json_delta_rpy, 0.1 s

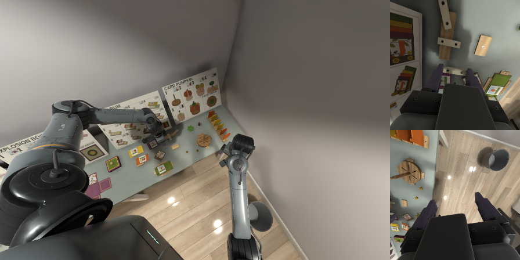R 464 5 227, 0 0 -100, 0 -100 0, 94. L 340 429 57, 0 0 -100, -41 -91 0, 55. Base. Camera 209 38 923, 35 27 -90, 62 -79 0

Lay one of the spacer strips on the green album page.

{"left": {"position": {"x": -20.5, "y": -12.3, "z": 0.7}, "grip": 0.47}}
